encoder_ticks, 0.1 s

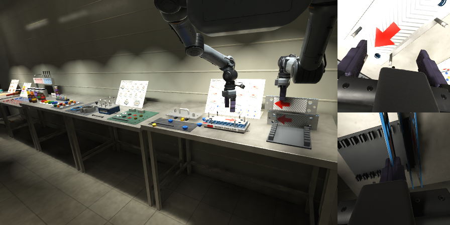R joints 18 0 5 78 -12 -96 -62, 538 -266 195, 0 0 -100, 94 -35 0, 3. L joints 59 0 -86 39 -66 -22 -127, 524 32 136, 0 -1 -100, 94 33 0, 94. Torso joints 715. Base. Camera -701 33 505, 90 31 -30, 30 -95 -8
2258,2052,2107,2932,1908,953,1339,3,2715,2044,1065,2492,1295,1803,600,94,715,0,0,2048

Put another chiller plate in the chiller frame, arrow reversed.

2298,2037,2041,2902,1981,945,1454,0,2702,2015,1135,2451,1285,1746,819,94,715,0,0,2048
